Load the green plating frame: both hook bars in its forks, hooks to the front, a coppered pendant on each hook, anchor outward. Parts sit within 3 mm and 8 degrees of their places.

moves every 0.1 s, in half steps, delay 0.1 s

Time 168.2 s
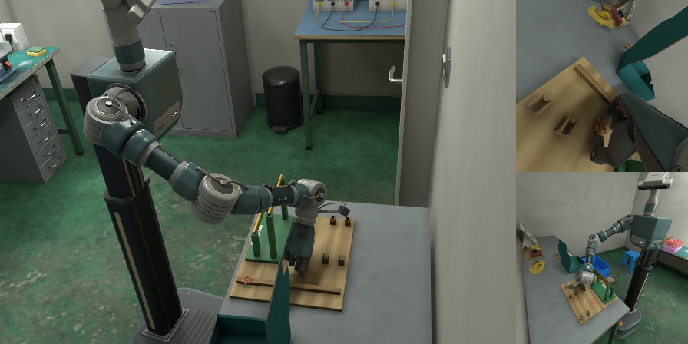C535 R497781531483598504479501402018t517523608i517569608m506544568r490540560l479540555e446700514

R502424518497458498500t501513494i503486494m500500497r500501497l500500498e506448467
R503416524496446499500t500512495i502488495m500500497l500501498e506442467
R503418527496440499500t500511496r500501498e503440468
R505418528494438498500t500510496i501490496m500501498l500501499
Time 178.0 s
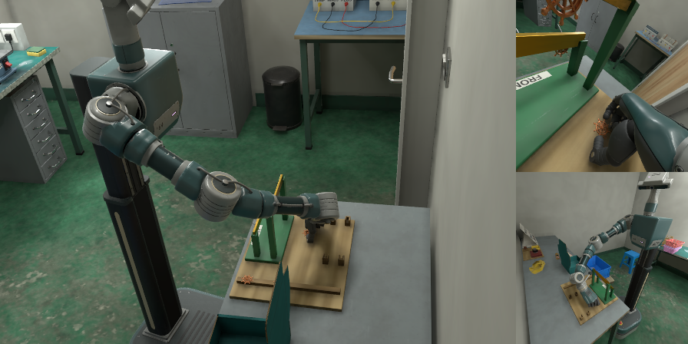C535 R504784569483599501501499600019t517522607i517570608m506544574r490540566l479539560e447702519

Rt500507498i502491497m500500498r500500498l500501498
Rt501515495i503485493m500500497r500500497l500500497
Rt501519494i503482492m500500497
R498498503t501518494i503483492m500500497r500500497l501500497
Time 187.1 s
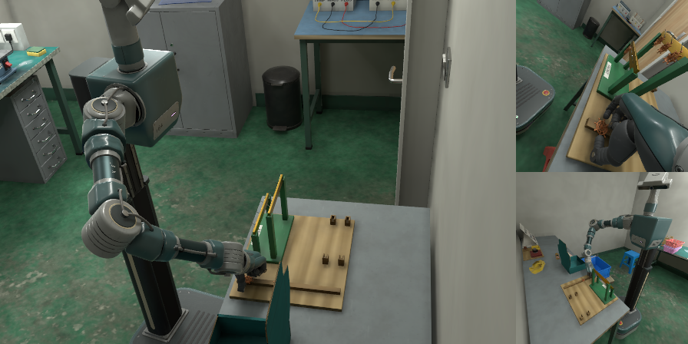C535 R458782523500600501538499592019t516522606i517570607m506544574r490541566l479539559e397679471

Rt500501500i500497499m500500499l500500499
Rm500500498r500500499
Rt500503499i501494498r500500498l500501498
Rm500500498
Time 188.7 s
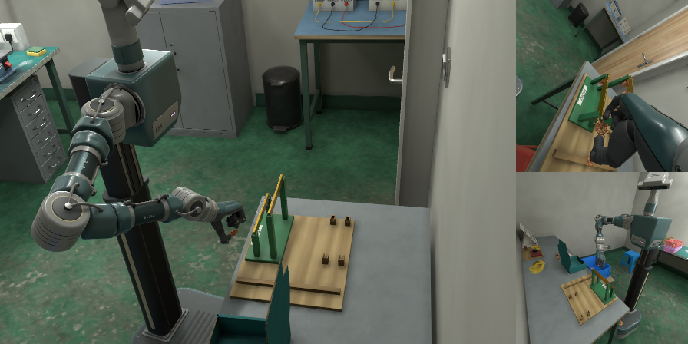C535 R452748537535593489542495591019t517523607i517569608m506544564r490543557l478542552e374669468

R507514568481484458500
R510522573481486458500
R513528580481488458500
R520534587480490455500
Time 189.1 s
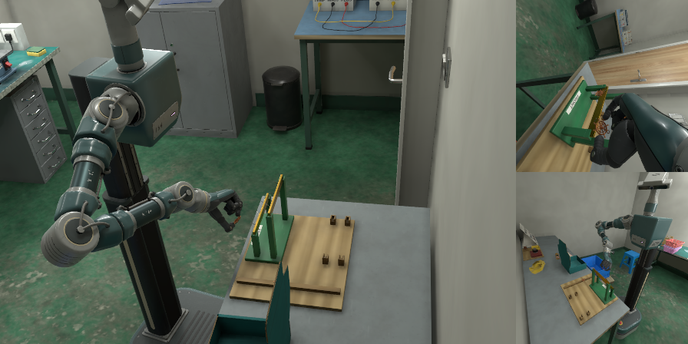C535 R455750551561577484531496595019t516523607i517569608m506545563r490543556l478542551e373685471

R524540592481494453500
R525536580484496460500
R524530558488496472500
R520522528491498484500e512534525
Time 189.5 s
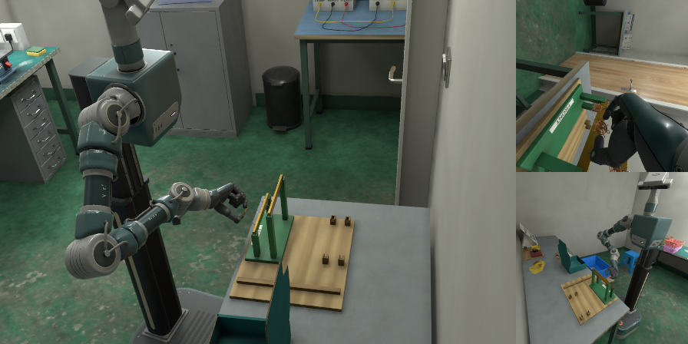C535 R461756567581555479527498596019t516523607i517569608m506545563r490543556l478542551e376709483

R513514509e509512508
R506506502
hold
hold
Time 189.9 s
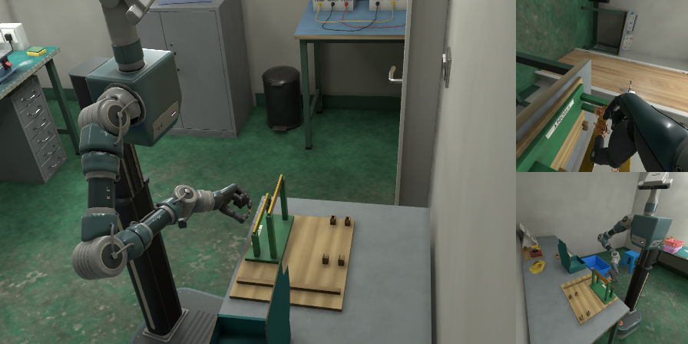C535 R463759569583551478526500597019t516523607i517569608m506545563r490543556l478542551e378714487

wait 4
R502500501503498502500
R506502499504496505500
R508506498
R510508500501500503500
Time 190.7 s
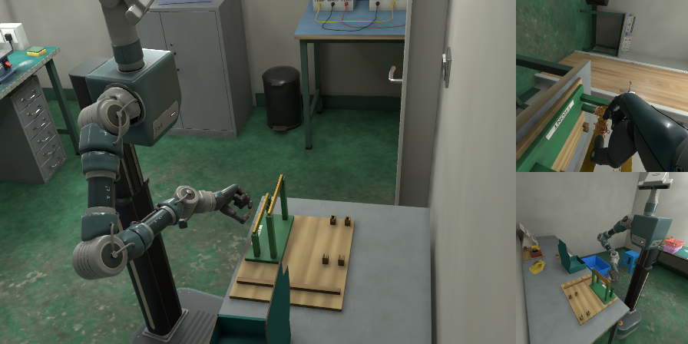C535 R464759568583553480524498597019t516523607i517569608m506545563r490543556l478542551e379713486

R509508501
R512508501
R516510499
R517510497
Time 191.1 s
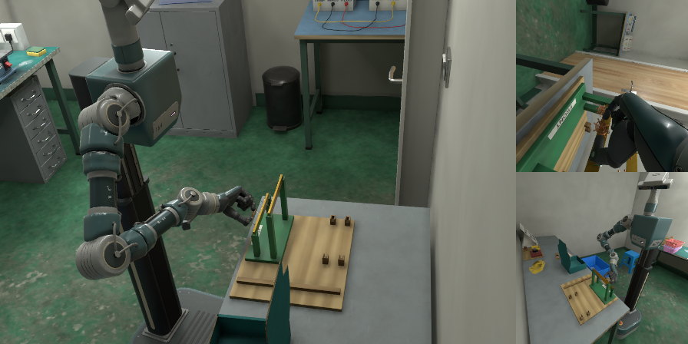C535 R466761568582553480525498597019t516523607i517569608m506545563r490543556l478542551e380714486

R511508498
hold
hold
hold
R501500503t500503499i501495499
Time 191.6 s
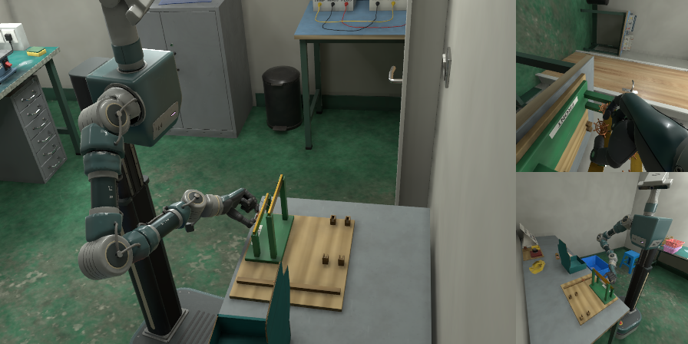C535 R468762567582553480525498597019t516523607i517569608m506545563r490543556l478542551e382714486

R501502503t499500500i500499500
Rt500499500i500501500
R499502502t500498500i500502500
Rt500497500i500503500
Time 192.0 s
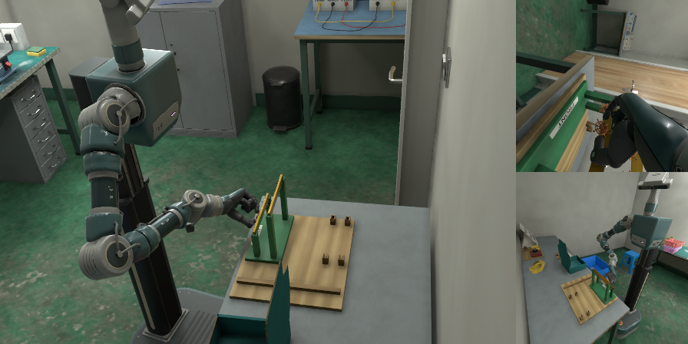C535 R468762567582553480525498597020t516522607i517570608m506545563r490543556l478542551e382714486

Rt499494500i499507499m500499505r500498503l501498502
R495496504t499496500m500498507r500499503l500499503
R489492505t500498500m500498508r500498506l500498505
R481484506m500500506r500499505l500499503
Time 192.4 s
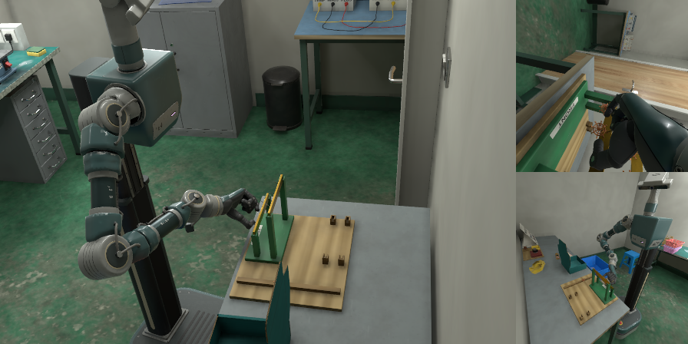C535 R468762567582553480525498597027t515517607i516576608m506543569r490542559l478541554e381714486

R472478505502500501500m500501504r500500504
R463468494506502509500r500500502l501500502
R459460474512506518500r500500502
R464458446518512530500
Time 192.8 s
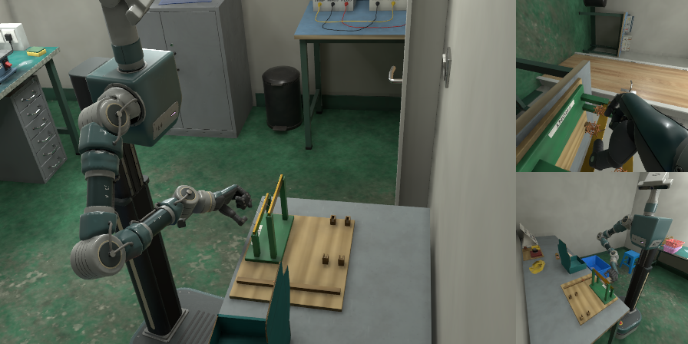C535 R462757567580557481526497597028t516517607i516577607m506544574r490541564l478539557e378711484

R473464423525516537500r500500502l500500502
R487478406530522540500r500499501
R499492395532528542500
R511504389532534542500
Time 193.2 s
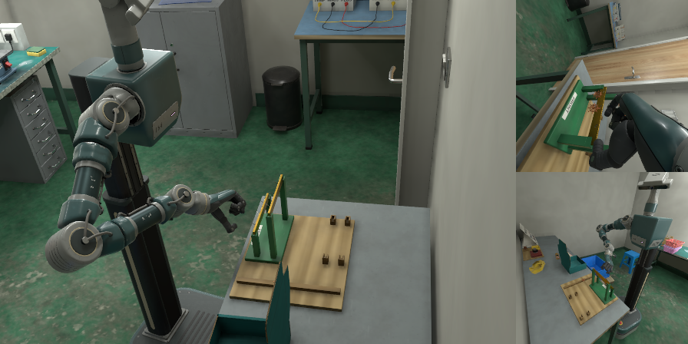C535 R457752550560579485539488591028t516517607i516577607m506544574r490540566l478539559e372693475

R520510390532536539500
R529518398529536539500
R540528411524534539500e549450485
R558542433520528538500e583472489
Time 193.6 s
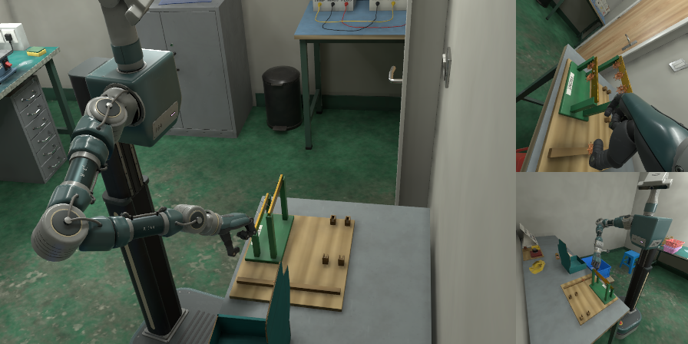C535 R460756528532594492564485575028t516517607i516577607m506544574r490540566l478539559e370678470

R575554452515524535500e607490496
R578562471512520532500
R574564481508518527500
R554562489506512519500
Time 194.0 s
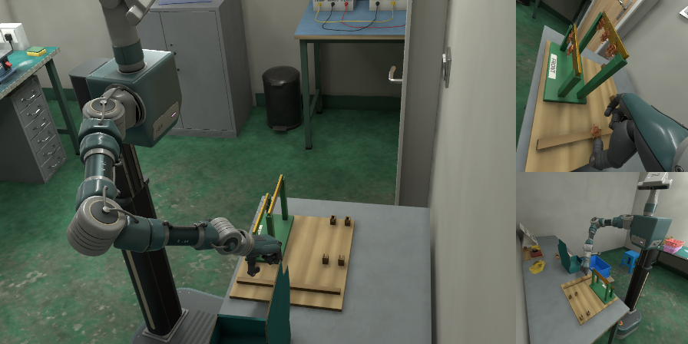C535 R474768519508600498577495563028t516517607i516577607m506544574r490540566l478539559e390675469

R533556494504508512500
R514540497
R503524502
R498510503
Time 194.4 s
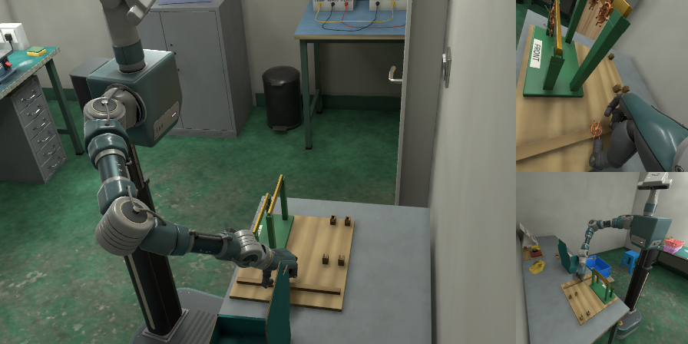C535 R481778517500600501581500559028t516517607i516577607m506544574r490540566l478539559e403680473

R499502504500500500500
R499500504
hold
hold
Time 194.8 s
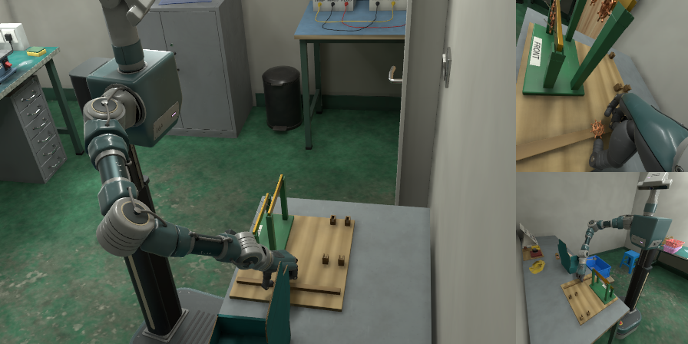C535 R481779517500600501581500559028t516517607i516577607m506544574r490540566l478539559e404681473

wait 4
R497508505t501506499i501495500
R497518505
R498516503i501495500
R501506503t500502500i500495500
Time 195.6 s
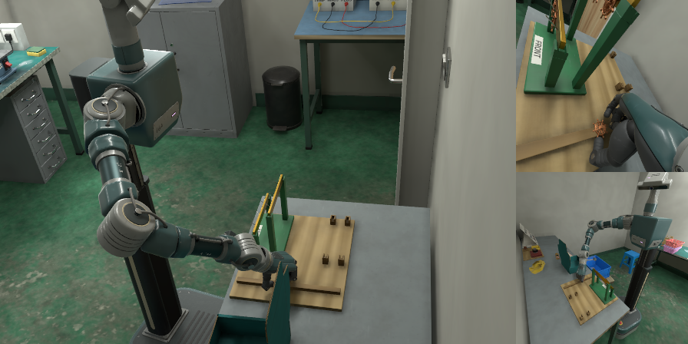C535 R480781518500600501581500559022t517521606i517573608m506544574r490540566l478539559e404682474

hold
hold
Ri501497499r500500499
Rt500501499m500500498r500501498l501500499
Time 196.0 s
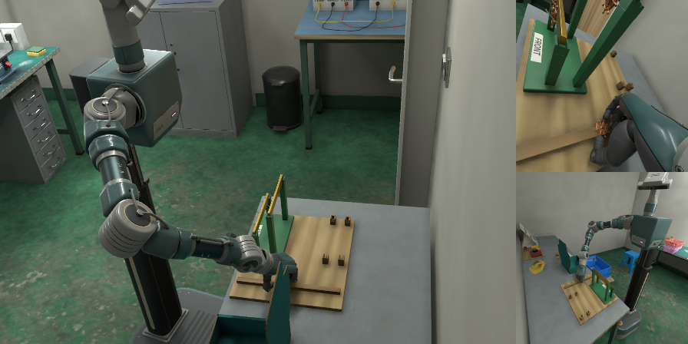C535 R480782518500600501581500559019t517523606i517570608m506544574r490540566l478539559e404683474

Rt501503499i501495499l501500498
Rt500504499m500500498r500501498
R499494504t500505499i500494499m500500498r500500498l500500498
R498486503t500506498i501493498m500500498r500500498
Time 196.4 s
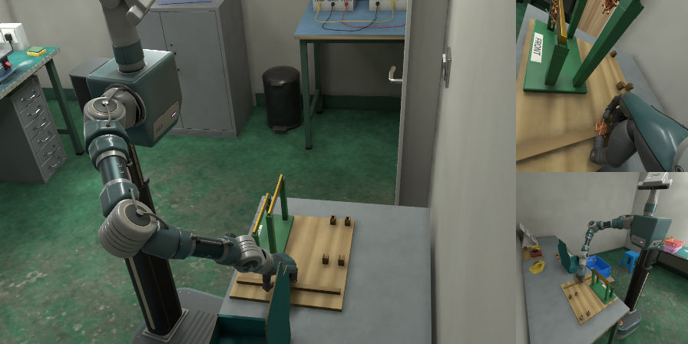C535 R480782517500600501581500559019t517523607i517569608m506544572r490541564l479540558e404682474

R493466500500506500500t500507498i501492497m500500498r500500498l500500498
R487446498498514499500t500508497i501491496m500500498r500501498
R471430500497522498500m500500497r500501498l500501498
R459422503496526495500t501509497i502490496m500500497r500501498l500501498
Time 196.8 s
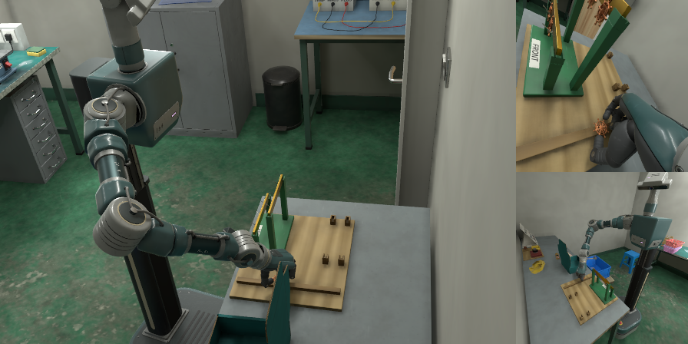C535 R479776517500600500583500556019t517523607i517569608m506544569r490541561l479540556e401679472

R440424520493520485500m500500497r500500497l500501498
R430430542489508473500t501508497m500500497r500501497l500501498
R424442561483492464500t500508497i501491496l500501498
R426454573480482459500i501491497m500501498r499501498l500501498
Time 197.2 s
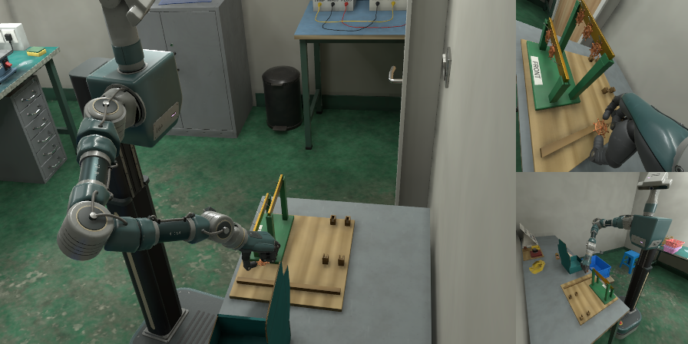C535 R469761520510599495589493545019t517523607i517569608m506544565r490542558l478541553e381678469

R434466578478478458500t500507497i501492497m500501498
R446478575481482458500
R458486568482486459500t500506498r500501499
R471496563485490458500
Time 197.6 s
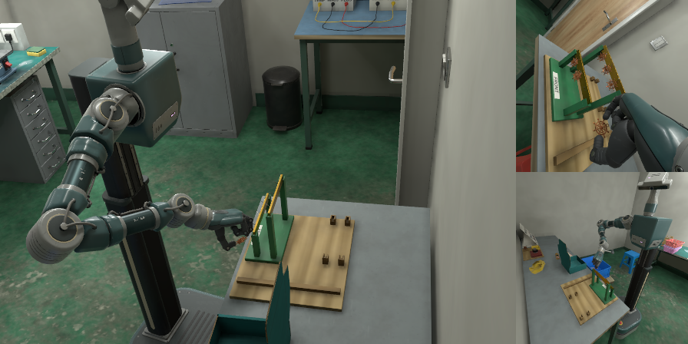C535 R456752533539591485579476557019t517523607i517569608m506545563r490542556l478542551e365683472

R487506561489496453500
R498514559492500451500i501493497
R507522561495504448500t500505498
R515526563495504443500
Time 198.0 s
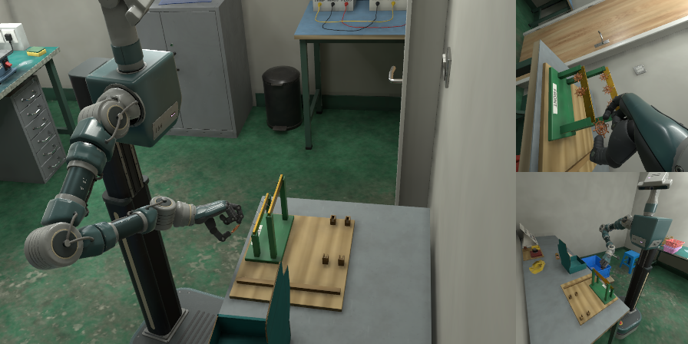C535 R454752545565573480567457561019t517523607i517569608m506545563r490543556l478542551e360695478

R519528557498504447500
R523526545497502459500
R522520525498500474500
R515514510
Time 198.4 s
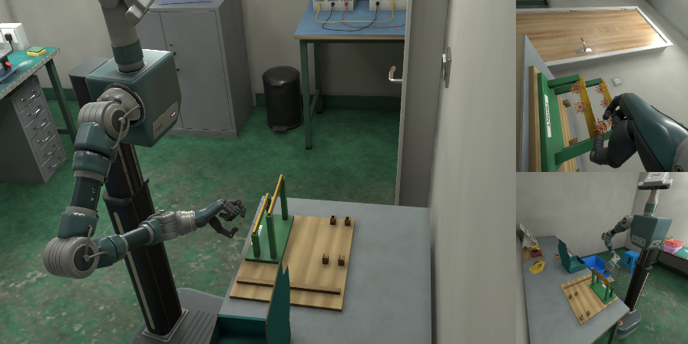C535 R458757555585546477550438560019t517523607i517569608m506545563r490543556l478542551e362714489

R509506501
hold
hold
hold
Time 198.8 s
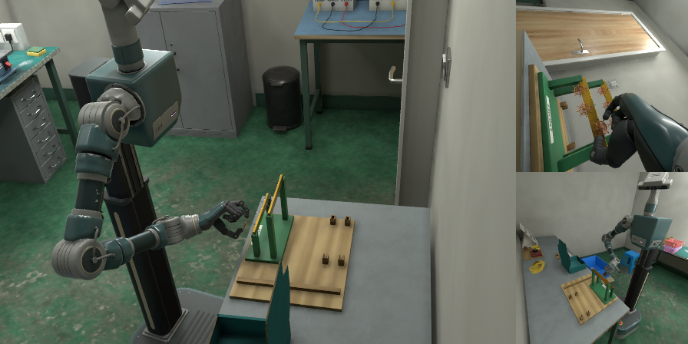C535 R460758556588542477547436560019t517523607i517569608m506545563r490543556l478542551e364717490

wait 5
R500500500
hold
hold
hold
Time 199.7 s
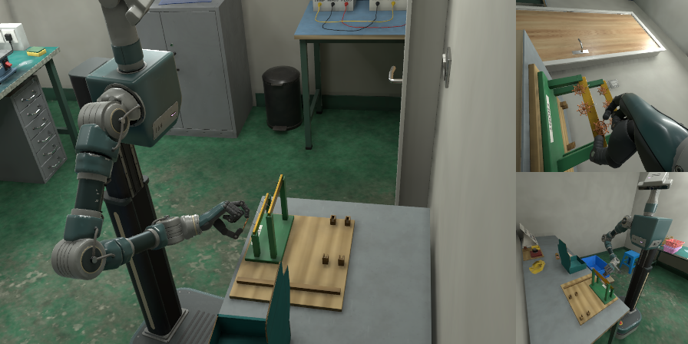C535 R460758556588542477547436560019t517523607i517569608m506545563r490543556l478542551e364716490

R502502501502496501500
R504504501503492502500
R508506498503494502500
R510506500
R510506500
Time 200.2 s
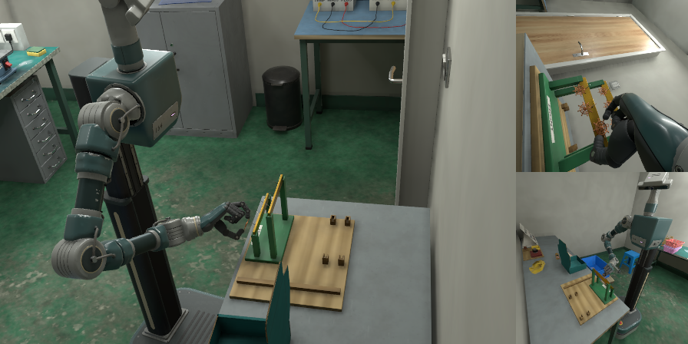C535 R461759556588544481546435561019t517523607i517569608m506545563r490543556l478542551e365715489

R510508500
R512508501
R512508501
R507504500
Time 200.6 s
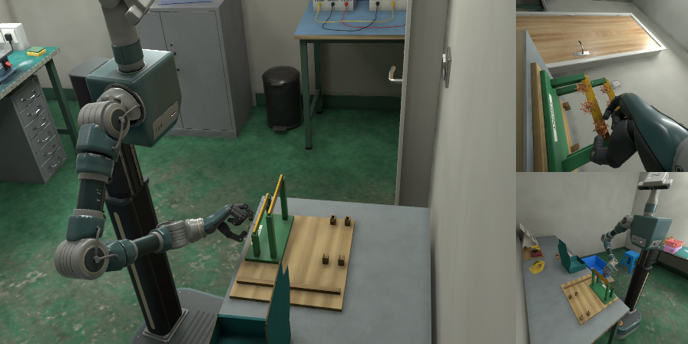C535 R463761555588544481546435561019t517523607i517569608m506545563r490543556l478542551e367717490

hold
hold
R499500502t499504498i501495498
R502502501t500501499i501498499
Rt500499500i500501500
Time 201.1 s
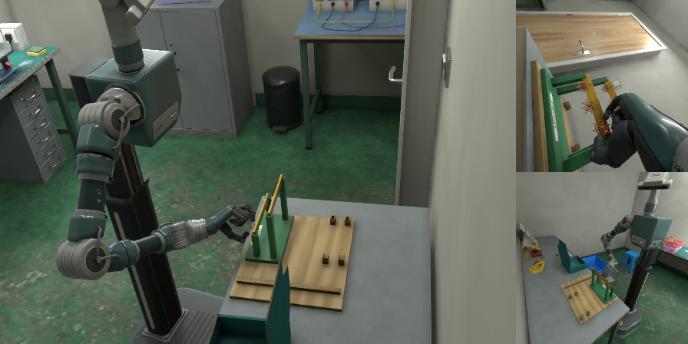C535 R464761555588544481546435561019t517523607i517569608m506545563r490543556l478542551e367717490

R501502503t500498500
Rt500497500i499502500
R498500503t499494500i499507499m500499504r500498503l501498502
R495496504t499496500m500499506r500499503l500499503
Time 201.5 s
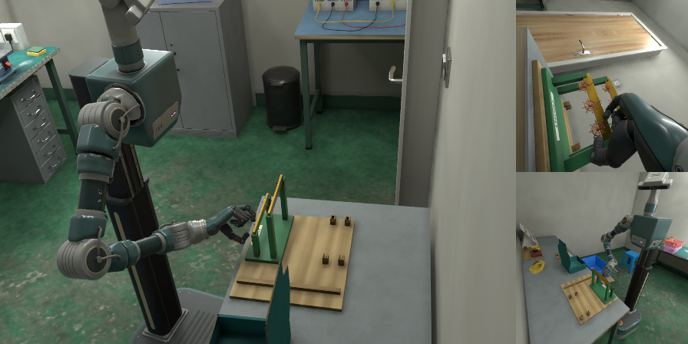C535 R465762555588544481546435561021t517521607i517570608m506545563r490543556l478542551e367717490

R489492505m500500506r500498506l501498505
R481486506m500500506r500500504l500499504
R473482511m500500505r500500502
R462480513m500499504r500500502l500500502
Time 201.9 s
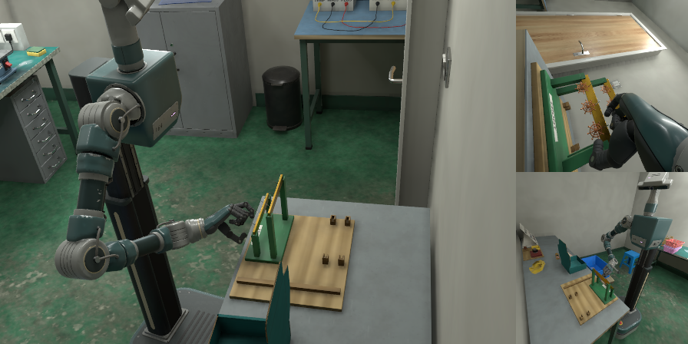C535 R463760555588544481546435561028t516517607i516577607m506544570r490541561l478540556e366716490

R454482517r500500502
R450488516m500500501l501500502
R451494518r500500502
R462498513
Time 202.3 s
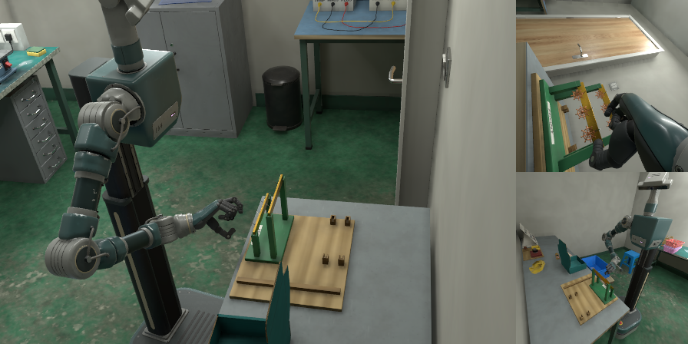C535 R454757558588544481546435561028t516517607i516577607m506543574r490541564l478540558e361714489

R475500507l500500501
R489500505r500499501
hold
hold
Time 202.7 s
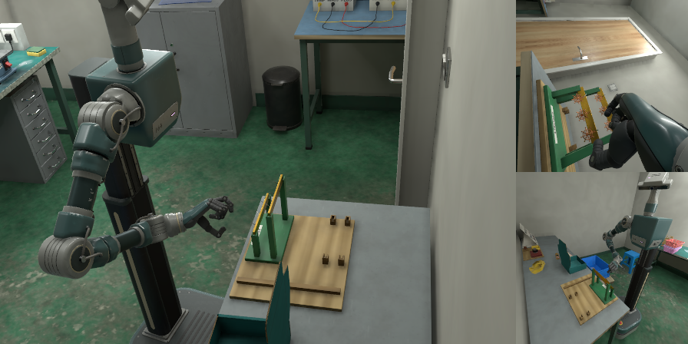C535 R448757559588544481546435561028t516517607i516577607m506544574r490541565l478539559e358713489

hold
hold
hold
hold
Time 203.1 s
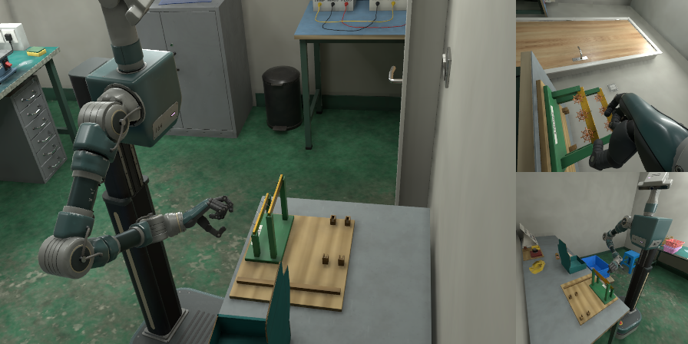C535 R448757559588544481546435561028t516517607i516577607m506544574r490540566l478539560e358713489

hold
hold
hold
hold
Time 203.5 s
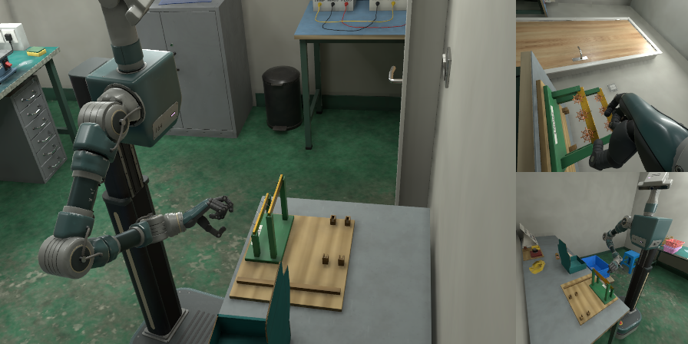C535 R448757559588544481546435561028t516517607i516577607m506544574r490540566l478539560e358713489

done
